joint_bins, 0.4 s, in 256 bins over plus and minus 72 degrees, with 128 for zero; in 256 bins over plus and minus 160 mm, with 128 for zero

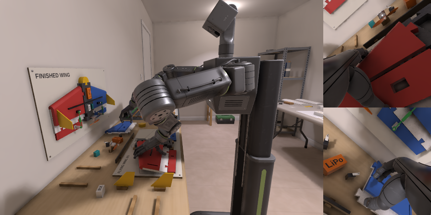R joints 98 42 -123 94 54 -45 76, 607 -214 103, 0 0 -100, 100 -3 0, 43, tips 13 11 105, 20 67 105, 5 67 106, -8 34 55, -18 33 50. L joints 84 32 -128 127 20 -77 127, 406 89 24, 3 -8 -100, -99 -11 -3, 81, tips 12 31 89, 17 -110 90, 3 -110 91, -11 -111 89, -26 -104 71. Torso joints 785. Base. Camera 286 770 426, 8 -97 -23, -100 -8 -3

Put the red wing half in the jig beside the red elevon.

128 128 128 128 128 128 128 137 128 128 128 128 128 128 128 128 128 128 128 128 128 128 128 128 128 128 128 128 128 128 255 129 128 128 128 128 128 128 128 128 128 128 128 128 128 128 128 128 128 128
